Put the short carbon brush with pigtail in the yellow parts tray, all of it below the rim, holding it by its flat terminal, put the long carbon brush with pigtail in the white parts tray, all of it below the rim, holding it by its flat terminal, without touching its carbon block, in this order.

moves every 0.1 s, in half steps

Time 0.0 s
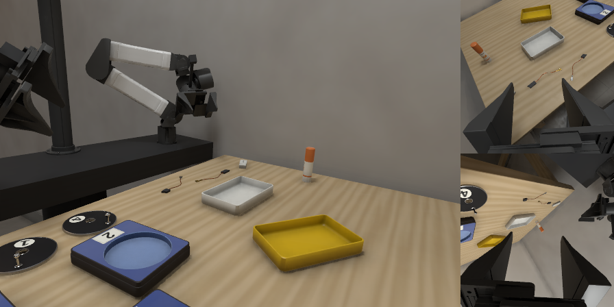C515 R420527388568556547492442581075 L484526466540556428411505455075

L500500500500500500497
L497504497502506496500
L495508491505514491496
L492514483509524482500
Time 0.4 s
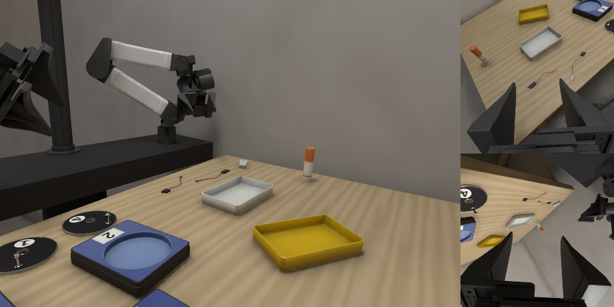C515 R420527388568556547492442581075 L484527465538556427409510460068

L489518480514534476496
L486522480517540471500
L488520479518544468497
L488520479518548465500
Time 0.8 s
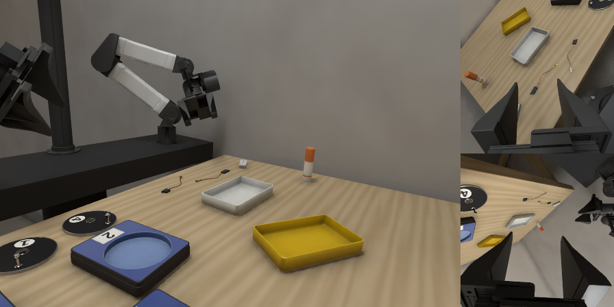C515 R420527388568556547492442581075 L481530461529557423406532488061

L488522482518548465497
L491518482518548465500
L493514482517548463500
L493514482515548462500
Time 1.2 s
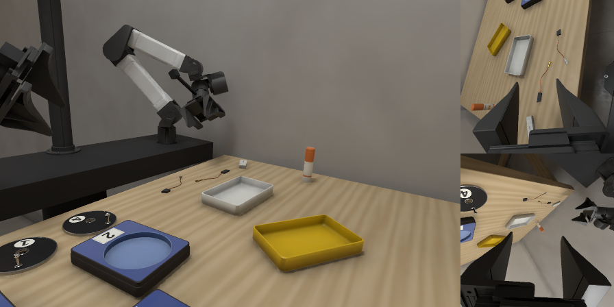C515 R420527388568556547492442581075 L479534457517561422418552523058

L493516485515546462495
L493516485515546462500
L493514485515546462497
L493514485514548463500
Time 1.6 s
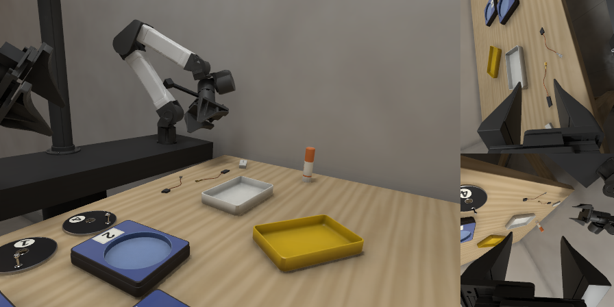C515 R420527388568556547492442581075 L477537455510564424441565547050

L495514484514548463500
L495514484514548463500
L493514485513548462495
L494514487513548462500
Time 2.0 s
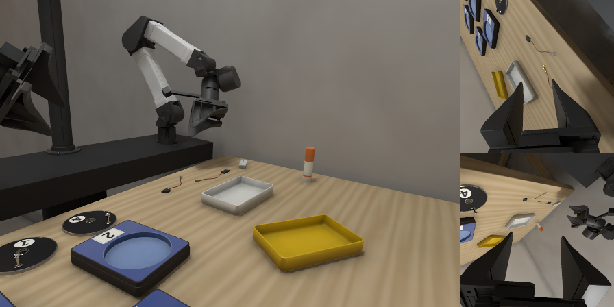C515 R420527388568556547492442581075 L475540451501570429481570569045

L497516487511548460497
L499516486511546460500
L496516485510546461500
L496514485510548461500
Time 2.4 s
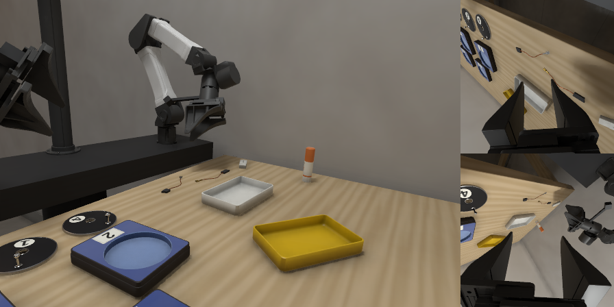C515 R420527388568556547492442581075 L474543448498575434522564573042

L497514484510548461495
L497516484510548461500
L497518484510546461497
L495520484509546460500
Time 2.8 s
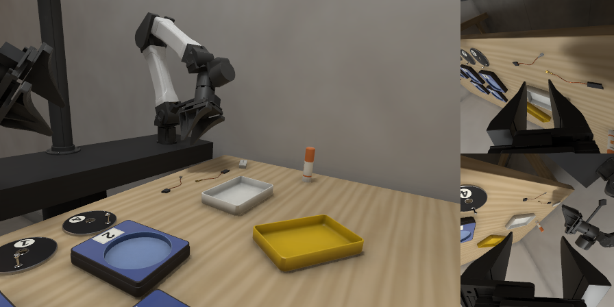C515 R420527388568556547492442581075 L473547446498580441559549564034

L495520484507548461497
L496522485505548462500
L496524488507546461500
L494526487505546462500
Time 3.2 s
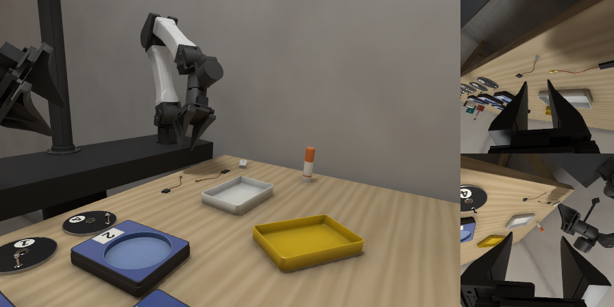C515 R420527388568556547492442581075 L472551443501583444587527541031

L494530487507544464500
L495532491506540467500
L497530493505536471500
L497528493504526479500
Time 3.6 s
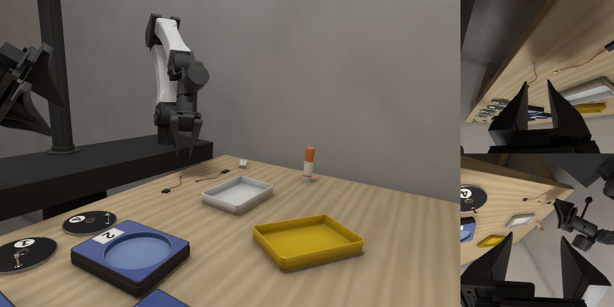C515 R420527388568556547492442581075 L471556441504584446598508520031

L498530494502516486500
L499524496501510492500
hold
L500504500
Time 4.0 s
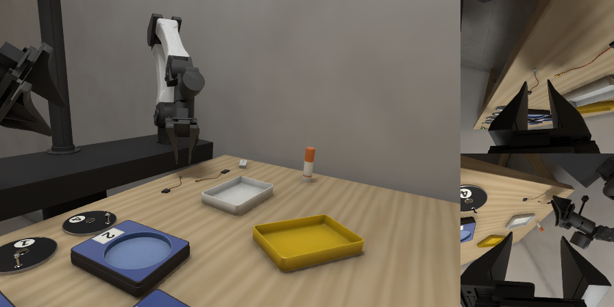C515 R420527388568556547492442581075 L470560440505584446599502512031

hold
hold
L499508493500500500500
L499518480498500501500
L498530476497500503500
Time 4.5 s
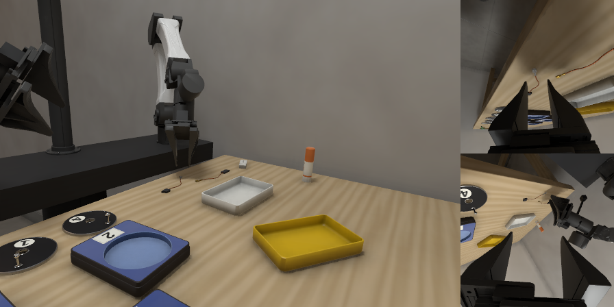C515 R420527388568556547492442581075 L470562437504584446599502512031

L499538480497498503500
L498538488
L498530494500500503500
L497524497
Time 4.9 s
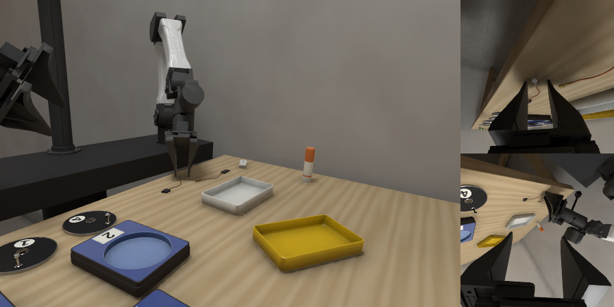C515 R420527388568556547492442581075 L470567435504583445599504513031

L496520498498500501469
L496522498
hold
L500500500500500500507
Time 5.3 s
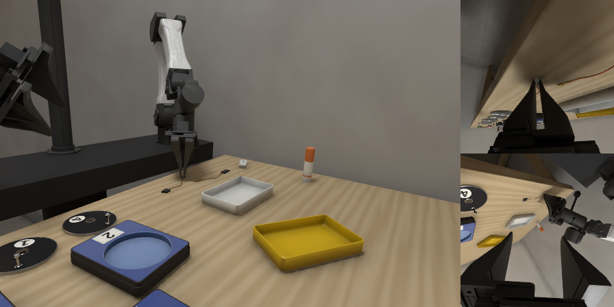C515 R420527388568556547492442581075 L471567434505582443599503513006

hold
hold
hold
hold
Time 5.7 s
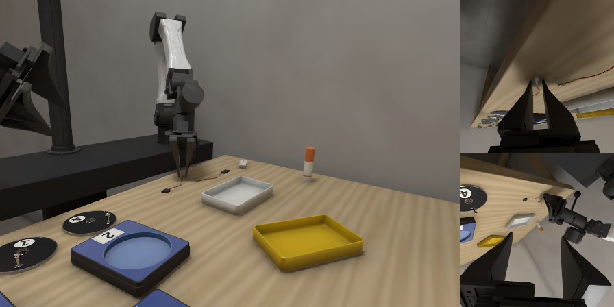C515 R420527388568556547492442581075 L471567434505582443599503513016

L499492506500500500504
L499486511
hold
L499500506
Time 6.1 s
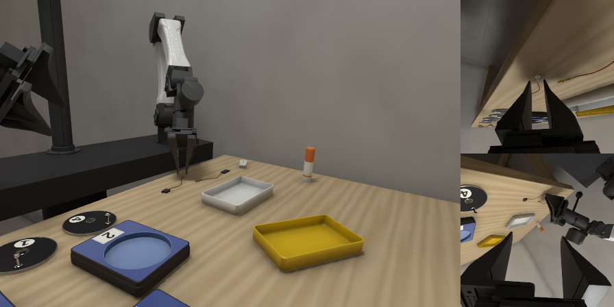C515 R420527388568556547492442581075 L471566435505582443599503513020

L500516503
L500524503
L500520503
hold
L500512503503500500480
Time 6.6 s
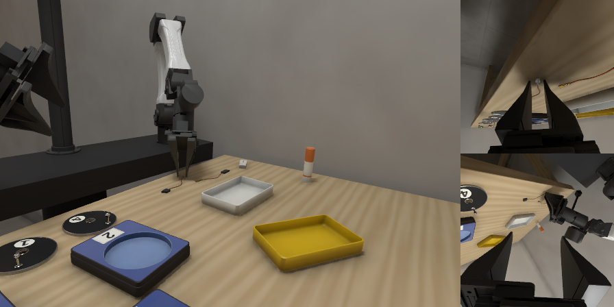C515 R420527388568556547492442581075 L471567435505582443599503514020

hold
hold
hold
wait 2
L498494501
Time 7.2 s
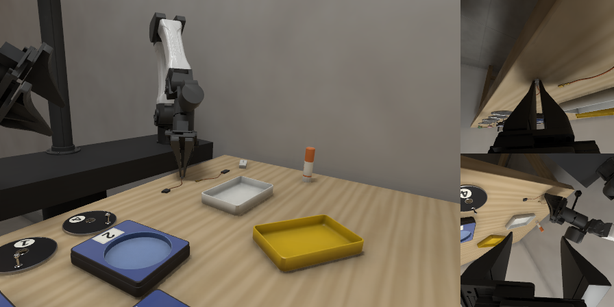C515 R420527388568556547492442581075 L471567435505582443599503514006

L500474497
L502442490499500498500
L506414479
L507396477493500495500
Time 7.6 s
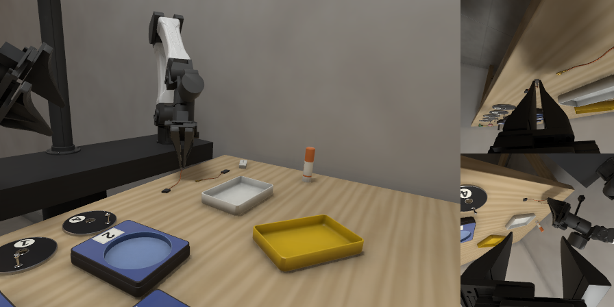C515 R420527388568556547492442581075 L471558434505583444599503513006

L506392479493500495500
L506390479493498495500
L513394472495498494500
L526410453495498494500
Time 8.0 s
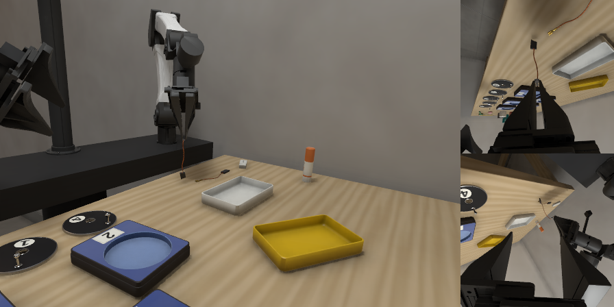C515 R420527388568556547492442581075 L473537429508580440599500514006

L541432433494498492500
L556460419494500492500
L563482413494500492500
L572490408494498492500
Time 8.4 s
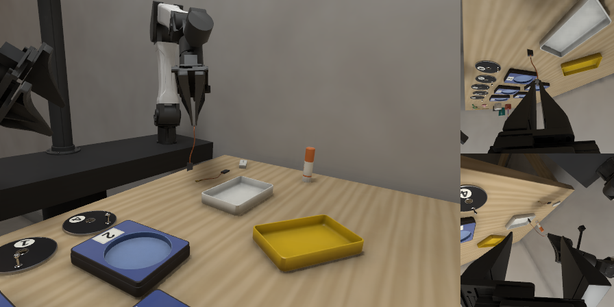C515 R420527388568556547492442581075 L483528414512576437599496514006

L573492405492498491500
L573492405492498491500
L573494405492500491500
L573496405492500491500
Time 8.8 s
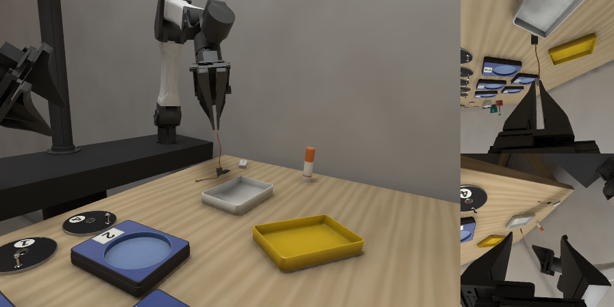C515 R420527388568556547492442581075 L496526396517572433598491515006

L574498407495498491500
L571500407497498493500
L571502409495498494500
L569504414497500493500
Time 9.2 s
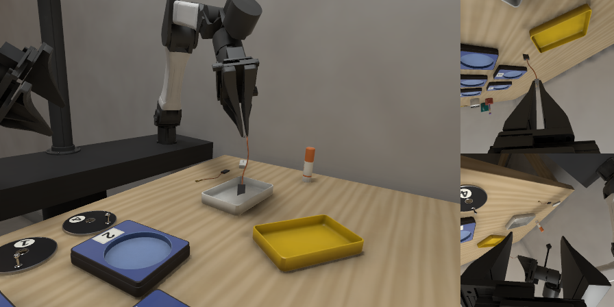C515 R420527388568556547492442581075 L510525377522568430598486517006

L567506418498500494500
L556510429
L543516445502498499500
L533524461
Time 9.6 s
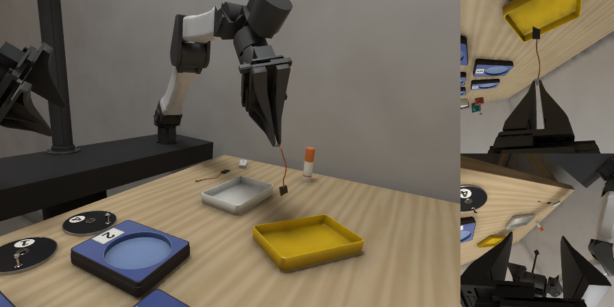C515 R420527388568556547492442581075 L521525362524565428597483517006

L524526476
L512524490
hold
hold
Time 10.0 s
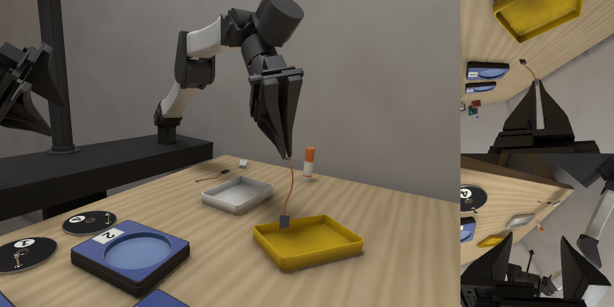C515 R420527388568556547492442581075 L524529358524566429597483518006

L501500502
hold
L505502503
hold
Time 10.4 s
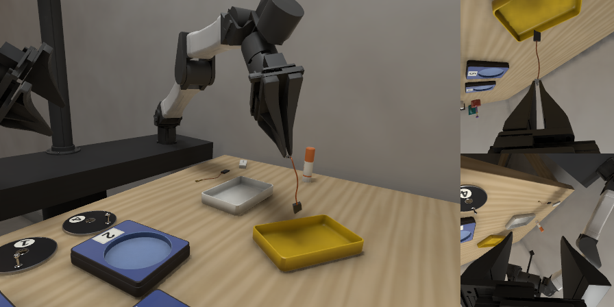C515 R420527388568556547492442581075 L524528358524565428597483518006

hold
hold
hold
hold
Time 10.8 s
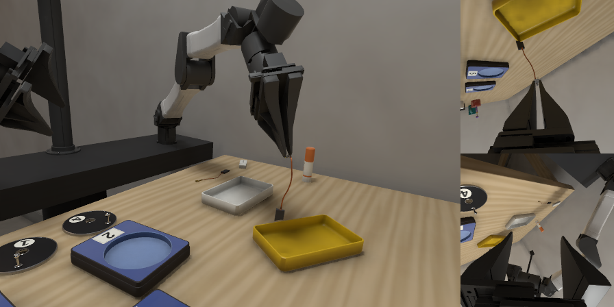C515 R420527388568556547492442581075 L524528358524565428597483518006

hold
hold
hold
hold
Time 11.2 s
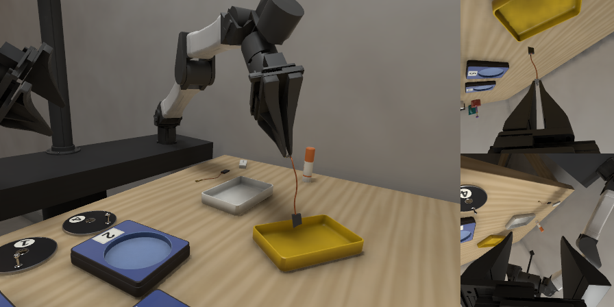C515 R420527388568556547492442581075 L524528358524565428597483518006

hold
hold
hold
hold
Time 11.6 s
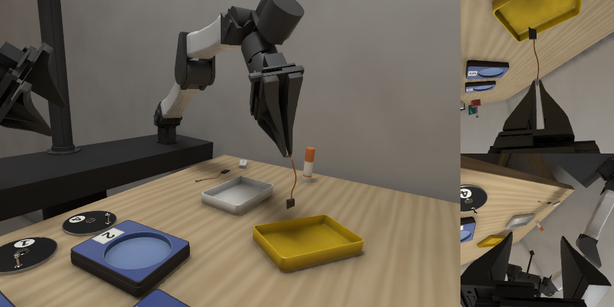C515 R420527388568556547492442581075 L524528358524565428597483518006

hold
hold
hold
hold
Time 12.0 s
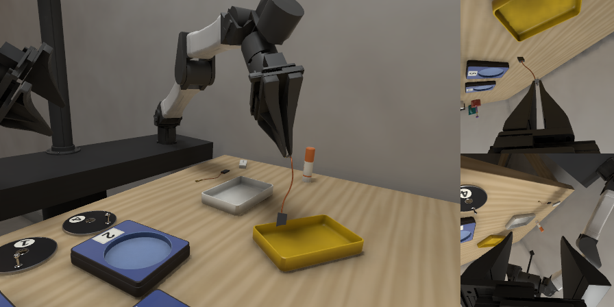C515 R420527388568556547492442581075 L524528358524565428597483518006

hold
hold
hold
hold
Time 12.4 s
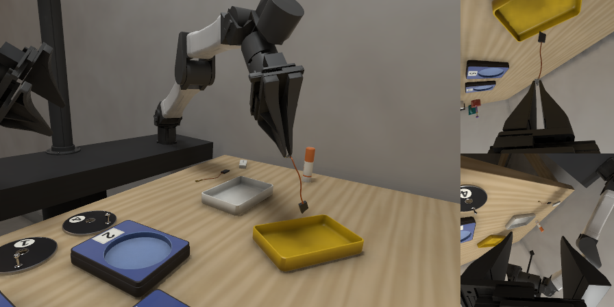C515 R420527388568556547492442581075 L524528358524565428597483518006

hold
hold
hold
hold
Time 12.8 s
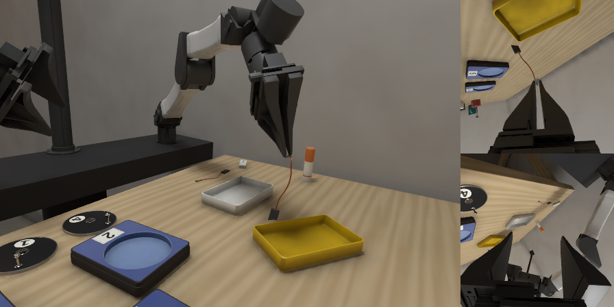C515 R420527388568556547492442581075 L524528358524565428597483518006

hold
hold
hold
hold
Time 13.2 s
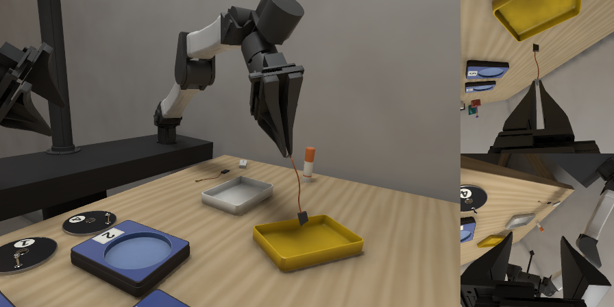C515 R420527388568556547492442581075 L524528358524565428597483518006

hold
hold
hold
hold
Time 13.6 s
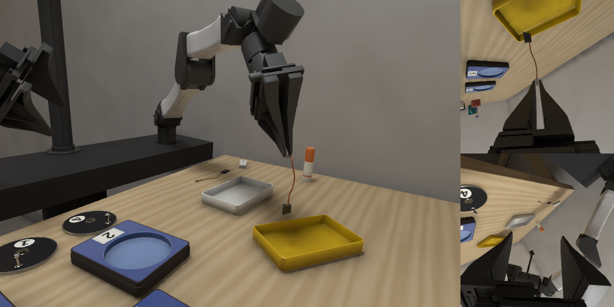C515 R420527388568556547492442581075 L524528358524565428597483518006

L516510510
L529516517504500499500
L531538519506500501500
L523560515507500502500
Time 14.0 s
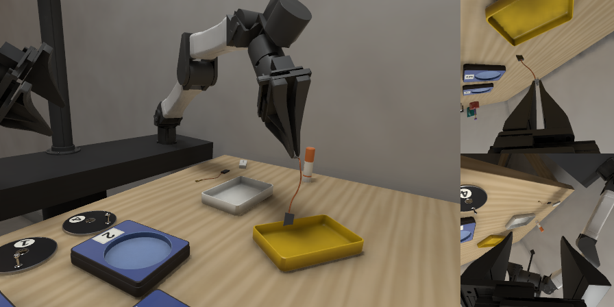C515 R420527388568556547492442581075 L529530360525566429597482518006

L515576509508502501500
L514572504507502499500
L530556502504502499500
L547548504504500499500
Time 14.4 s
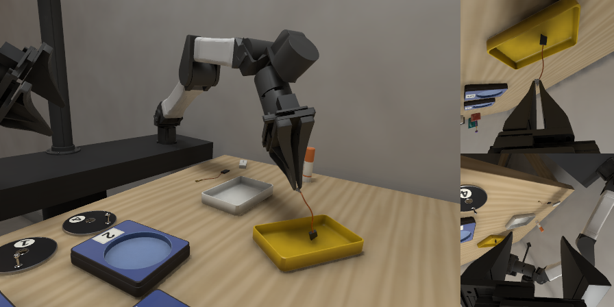C515 R420527388568556547492442581075 L532544362524570433597482516006

L559552506506500501500
L554564513508500501500
L538580515510500502500
L521586516511500504500
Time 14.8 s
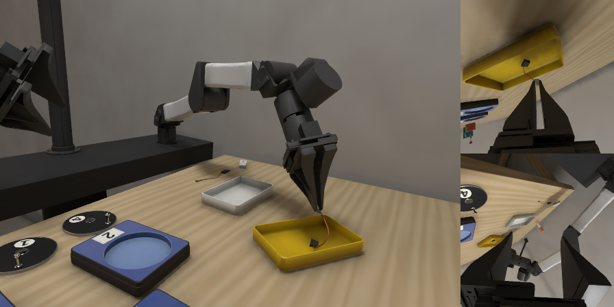C515 R420527388568556547492442581075 L543552362526570434597480516006

L509574511509502505500
L504554505
L501538504
L498542507
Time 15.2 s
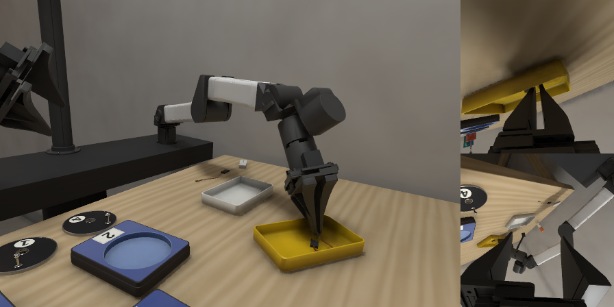C515 R420527388568556547492442581075 L544562363525572435597481515006

L498532507
hold
hold
hold
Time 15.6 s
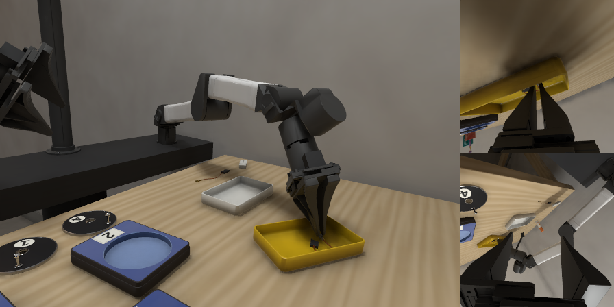C515 R420527388568556547492442581075 L544565363524573436597481515006

L500504503501500502514
hold
hold
L501508504
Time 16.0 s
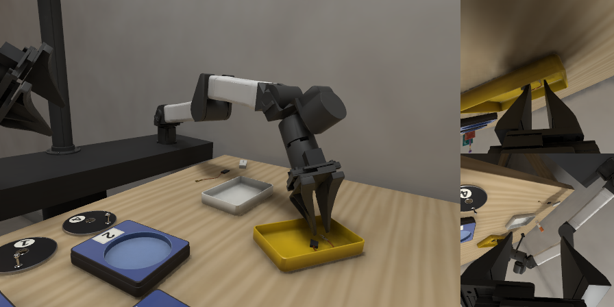C515 R420527388568556547492442581075 L544564363524573436597481515020

hold
L498512504
hold
hold
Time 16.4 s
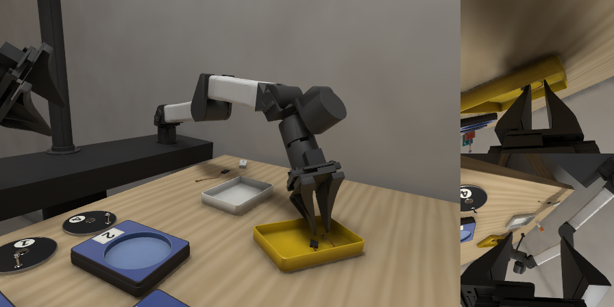C515 R420527388568556547492442581075 L544564363524573436597481515020

hold
L496488511
L491464520
L484430534501506502500
